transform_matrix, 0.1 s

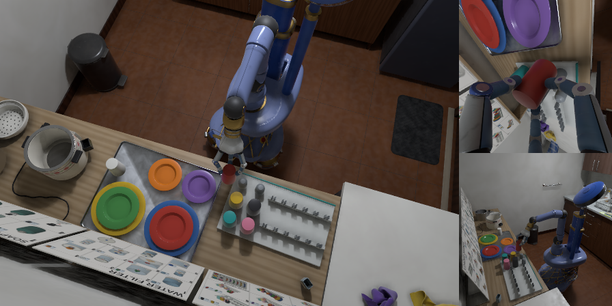R 525 91 148, 56 19 -81, -66 68 -30, 48, tips 0 -35 146, 23 13 144, -30 17 146. Base. Camera 851 232 1282, -32 -14 -94, -41 91 1
matrix: -0.497 -0.664 0.559 0.525 -0.705 0.684 0.186 0.091 -0.506 -0.302 -0.808 0.148; gripper: 0.048; thumb: 0.000 -0.035 0.146; index: 0.023 0.013 0.144; middle: -0.030 0.017 0.146
base: 0.000 0.000 0.000

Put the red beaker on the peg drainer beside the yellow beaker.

matrix: -0.418 -0.747 0.517 0.519 -0.758 0.601 0.255 0.132 -0.501 -0.285 -0.817 0.146; gripper: 0.034; thumb: 0.000 -0.029 0.145; index: 0.025 0.014 0.145; middle: -0.024 0.009 0.144
